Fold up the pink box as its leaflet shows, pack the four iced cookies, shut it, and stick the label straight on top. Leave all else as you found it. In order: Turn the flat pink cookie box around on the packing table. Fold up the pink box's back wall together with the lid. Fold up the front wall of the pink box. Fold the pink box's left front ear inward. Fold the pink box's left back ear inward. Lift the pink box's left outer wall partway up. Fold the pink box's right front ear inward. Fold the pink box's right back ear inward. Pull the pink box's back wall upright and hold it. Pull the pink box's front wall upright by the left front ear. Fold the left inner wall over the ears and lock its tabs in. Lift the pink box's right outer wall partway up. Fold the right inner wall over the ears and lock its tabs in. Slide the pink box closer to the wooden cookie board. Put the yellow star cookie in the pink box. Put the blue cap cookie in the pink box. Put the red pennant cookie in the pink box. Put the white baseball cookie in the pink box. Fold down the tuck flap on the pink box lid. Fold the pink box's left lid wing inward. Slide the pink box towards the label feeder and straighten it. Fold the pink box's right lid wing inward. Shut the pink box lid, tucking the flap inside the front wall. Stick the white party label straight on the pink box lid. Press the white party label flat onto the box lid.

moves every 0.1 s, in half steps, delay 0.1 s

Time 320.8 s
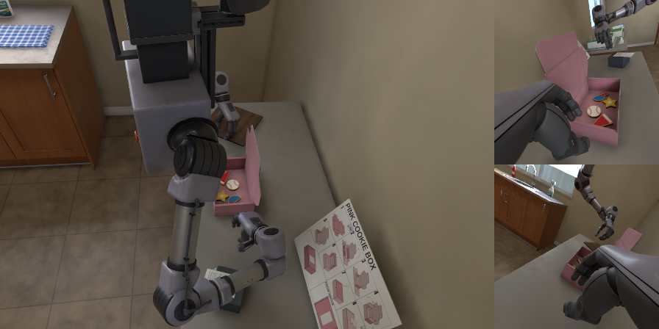C549 R514767404474596514473479594037t515521624i523573625m505573625r489540566l473538559e475719327 L495769522481592467426508566037t515479624i523427625m505427625r489460566l473462560e413707551

R500458500e502460499 L500460500e498458501
R500456500e501456497 L500454500e499454503
R500456500e502456499 L500456500e499456503
R500466500e497464504 L500468500e499466494
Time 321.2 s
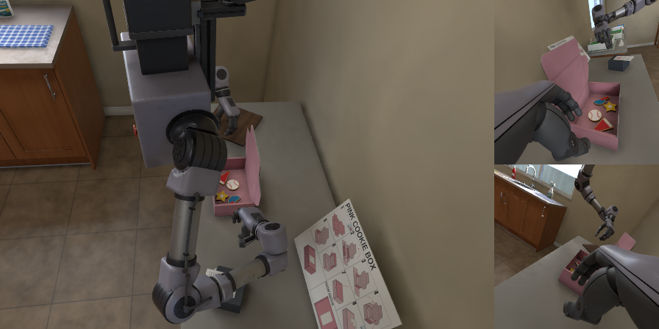C549 R514759404474596514473479594037t515521624i523573625m505573625r489540566l473538559e476711327 L495760522481592467426508566038t515480624i523427625m505427625r489460566l473462560e413698551

R500482500e497478504 L500482500e501482493
hold
L500500500
hold
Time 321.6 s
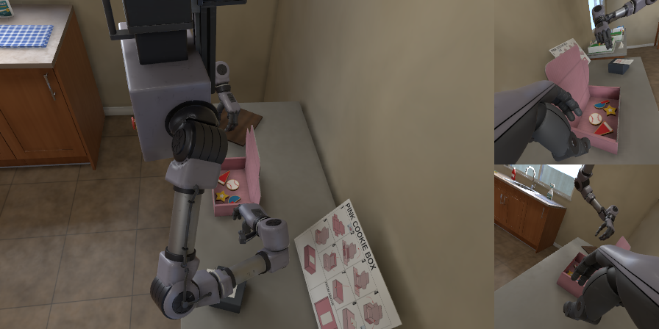C549 R514755404474596514473480594037t515521624i523573625m505573625r489540566l473538559e475706327 L495756521481592467426508566038t515480624i523427625m505427625r489460566l473462560e413694550

hold
hold
B497506506
B492516517
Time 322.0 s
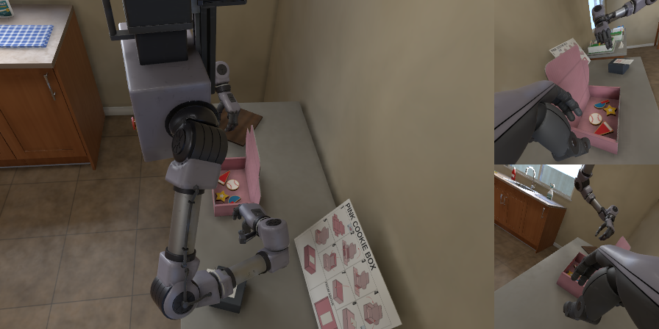C549 R514755404474596513473480594037t515521624i523573625m505573625r489540566l473538559e475706327 L495756522481592467426508566038t515480624i523427625m505427625r489460566l473462560e413694551

B488522525
B490520522
hold
R506498494
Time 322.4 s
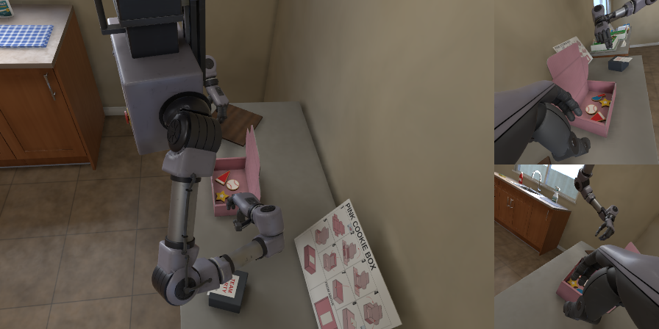C549 R509755414473596512467479592037t515521624i523573625m505573625r489540566l473538559e476706334 L483756531483592466422508562038t515480624i523427625m505427625r489460566l473462560e400694554

hold
hold
hold
hold
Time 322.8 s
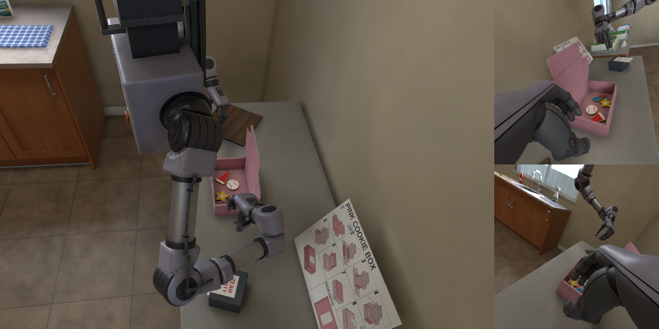C549 R510755413473596512468479592037t515521624i523573625m505573625r489540566l473538559e476706334 L484756530483592466422508562038t515480624i523427625m505427625r489460566l473462560e400694554

R493526533502508495500t500499500 L520494498489492506500
R485552569503516489500t500496500i500504500m500504500 L539486497479484511500
R481562587504520486500t500492500i501507500m500507500 L546482500474480514500
R483558582503518485500i501507500 L547484499473480513500
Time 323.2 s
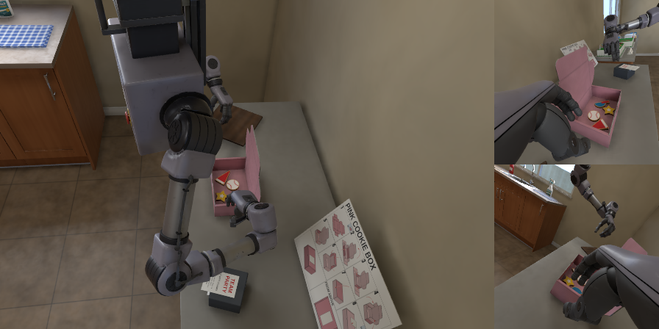C549 R508762423479597515474480594041t515519624i523575625m505575625r489540566l473538559e469712343 L489754529481587455417510555038t515480624i523427625m505427625r489460566l473462560e403699552

R484560579503518485500m500504500 L548484497473480513500
R485560577503518485500 L546484496475480513500
R485562569504516486500 L546484498475480513500
R487566555503512489500 L546484496474480514500
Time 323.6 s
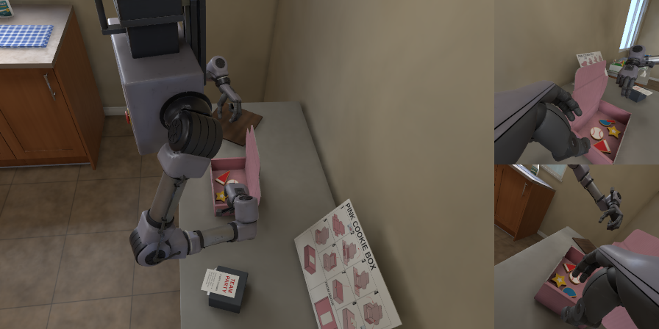C549 R505775440492598519484480597052t515514624i524580625m505580625r489540566l473538559e453719364 L499750528481575436409510540038t515480624i523427625m505427625r489460566l473462560e412707547

R494568535502508495500 L546486496473482513500
R497572520501506497500 L546486496474480512500
R500572509 L547486495475480513500
R499566503 L545486494475480513500
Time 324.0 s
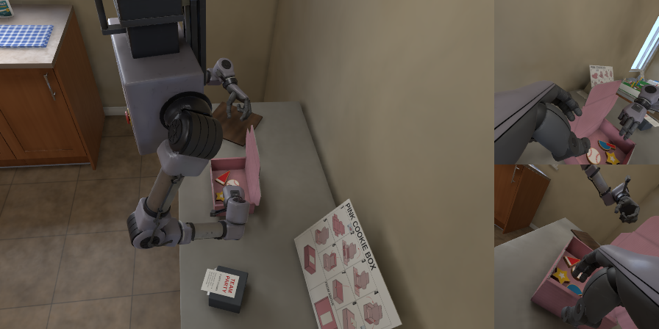C549 R504791447497598520489479597052t515514624i524580625m505580625r489540566l473538559e448721377 L509746526484559421403507524038t515480624i523427625m505427625r489460566l473462560e420713543

R500548504 L545486494474480512500
R499532507 L542486493474482512500
R498522508 L536488483481484510500
R498522508 L528492469486488508500
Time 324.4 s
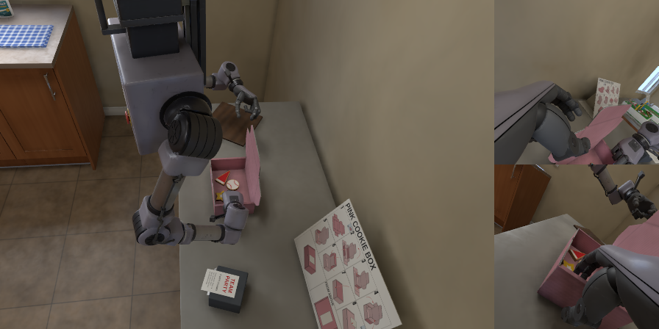C549 R504799448497598521489479597052t515514624i524580625m505580625r489540563l473538559e450723380 L519742524491542410401501510038t515480624i523427625m505427625r489460566l473462560e427717540

R497528506498500501500r500500503 L518496454493494504500
R497532506r500501505 L511498449
R496532505 L507500467
Rr500499512 L503500489
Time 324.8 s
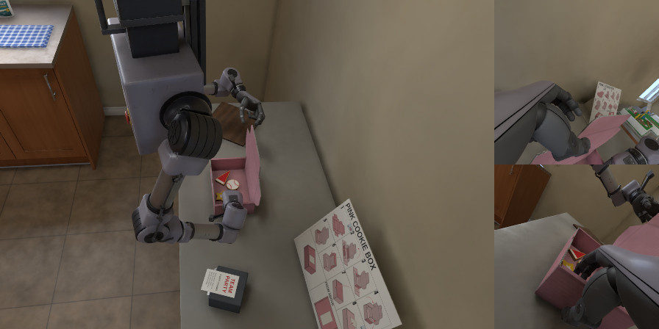C549 R504800450501598522489478597052t514513624i524580625m505580625r488541557l473538559e450722382 L522742514494537407400499506038t515480624i523427625m505427625r489460566l473462560e428721533

R496528502r500499513
Rr500499515
Rr500500515
Rr500502513
Rr500503514 L498496505
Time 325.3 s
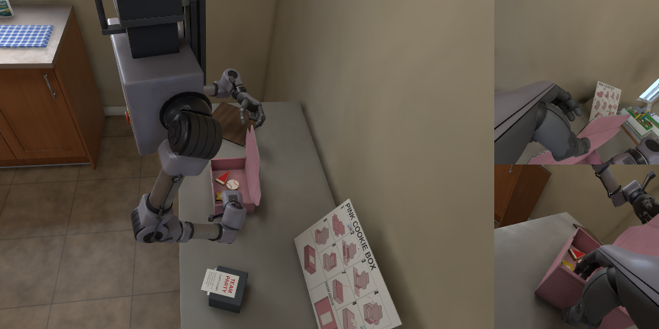C549 R504800450502598522489478597052t514513624i524580625m505580625r489539559l473538559e449722382 L523742513494537407400499506038t515480624i523427625m505427625r489460566l473462560e428721532

Rr500503515 L498494505
Rr500503515
Rr500504516
Rr500504516
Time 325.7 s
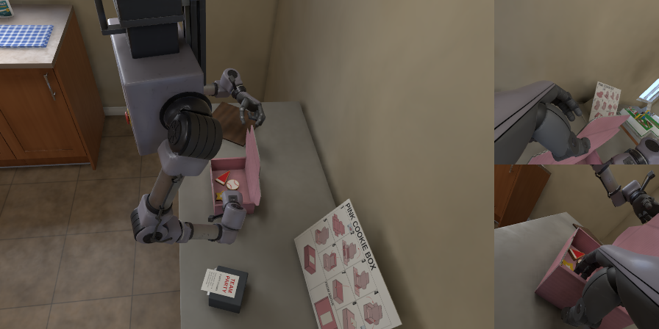C549 R504800449502597522489478597052t514513624i524580625m505580625r489539560l473538559e449722382 L522741514494537407400499506038t515480624i523427625m505427625r489460566l473462560e428721532

Rr500504517
Rr500504518 L503498496t500497500i500503500m500503500
Rr500503517 L508498477t500495500i500505500m500504500
L511498462499500503500i500505500m500504500
